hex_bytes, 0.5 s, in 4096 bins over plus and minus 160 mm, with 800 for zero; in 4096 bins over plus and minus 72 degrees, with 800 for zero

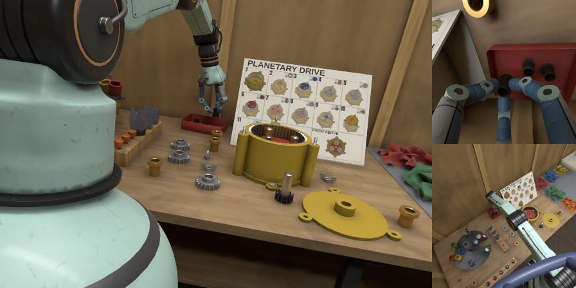R 30 255 1029, 24 97 5, -64 12 76, 15, tips 0 -16 147, 14 8 147, -13 8 147. Base. Camera 342, 4 35 94, 99 -12 0

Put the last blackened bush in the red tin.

82E82E8DF800800800FFC800800800800800800800800800800800800
